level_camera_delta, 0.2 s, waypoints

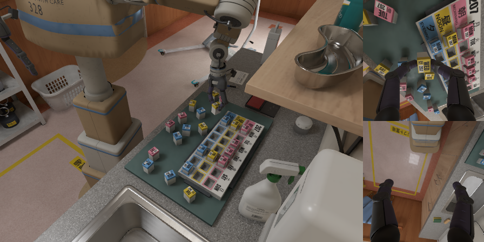R -492 366 600, 0 100 0, 94 0 -35, 126, tips 0 -74 146, 0 74 147. L 150 622 724, 7 99 -11, 53 -13 -84, 21, tips 0 19 145, 0 -19 146. Base. Camera 1640, 1 70 71, 100 -1 0

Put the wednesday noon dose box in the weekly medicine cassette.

R500500500 L511495435500477499485t500492498i500511496 B500500500
